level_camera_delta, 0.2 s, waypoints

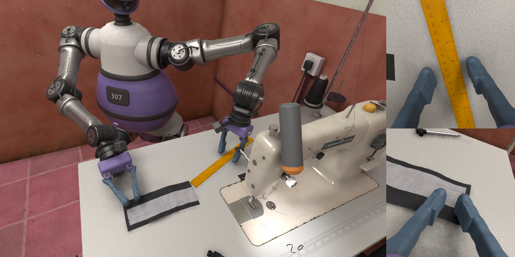R -145 516 343, 53 34 -78, -83 0 -56, 14. L 140 521 526, -13 98 -14, -71 0 70, 42. Camera 1301, 2 63 78, 100 -4 0

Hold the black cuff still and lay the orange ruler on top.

R502512499 L499509499
